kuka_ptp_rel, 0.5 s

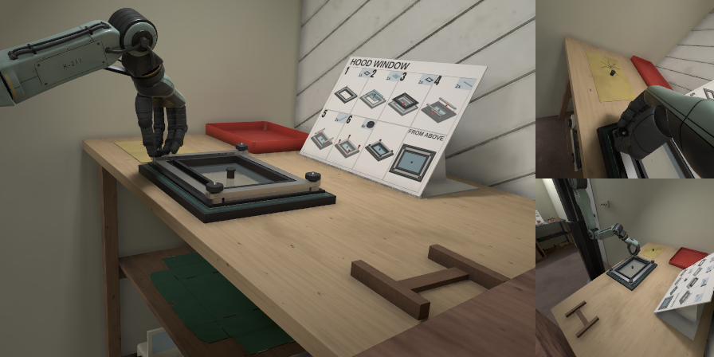R joints -7 -1 112 22 -82 -36, 513 143 61, 0 0 -100, 70 71 -1, 20, tips 17 35 148, 28 72 150, 5 75 150, -16 67 146. Torso joints 716. Base. Camera 216 -881 283, 47 84 -26, 88 -48 5

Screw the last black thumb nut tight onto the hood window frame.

PTP_REL {A1 -6.12, A2 -3.30, A3 3.41, A4 -15.04, A5 6.06, A6 25.00}
GRIP(3.5)
SET_thumb({thumb_x 0.6, thumb_y 4.1, thumb_z -1.5})
SET_index({index_x 0.1, index_y -2.8, index_z -1.5})
SET_middle({middle_x 0.6, middle_y -1.6, middle_z -0.7})
